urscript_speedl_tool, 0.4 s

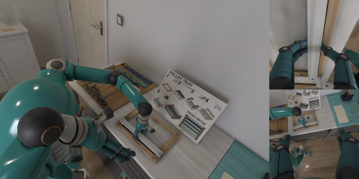R -16 425 270, 53 73 43, 57 6 -82, 126, tips 0 -75 146, 12 74 147, -12 74 147. L 115 835 544, 0 100 0, -69 0 -72, 31, tips 0 25 145, 12 -23 147, -12 -23 146. Base. Camera 1683, 7 66 75, 99 -10 0

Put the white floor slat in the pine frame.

speedl(in_tool([0.000, 0.000, 0.000, 0.00, 0.00, 0.00]), a=5) # right
rq_move(0) # right
set_thumb([0.000, 0.000, 0.000]) # right
set_index([0.000, 0.000, 0.000]) # right
set_middle([0.000, 0.000, 0.000]) # right
speedl(in_tool([-0.002, -0.006, 0.007, 0.00, 0.00, 0.00]), a=5) # left
rq_move(223) # left
set_thumb([0.000, 0.000, 0.000]) # left
set_index([0.000, 0.000, 0.000]) # left
set_middle([0.000, 0.000, 0.000]) # left
set_base([0.000, 0.000, 0.000])
